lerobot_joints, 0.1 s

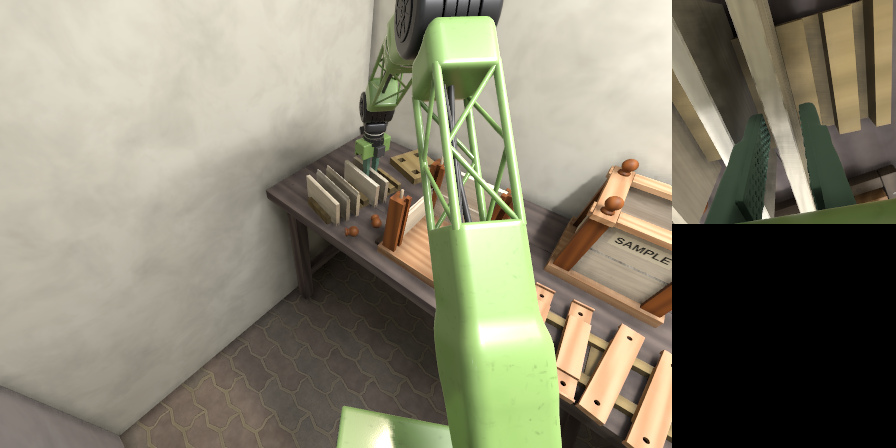R joints -16 47 90 0 43 -28, 909 241 77, 0 0 -100, 69 -72 0, 25. Torso joints 560. Base. Camera 20 209 723, 69 12 -71, 17 -99 0
{"j1.pos": -15.8, "j2.pos": 46.5, "j3.pos": 90.2, "j4.pos": 0.0, "j5.pos": 43.1, "j6.pos": -28.1, "grip.pos": 24, "t1.pos": 560.3, "forward.pos": 0.0, "left.pos": 0.0, "turn_left.pos": 0.0}

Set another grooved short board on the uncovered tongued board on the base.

{"j1.pos": -15.8, "j2.pos": 47.0, "j3.pos": 90.4, "j4.pos": 0.0, "j5.pos": 42.3, "j6.pos": -28.1, "grip.pos": 24, "t1.pos": 560.4, "forward.pos": 0.0, "left.pos": 0.0, "turn_left.pos": 0.0}
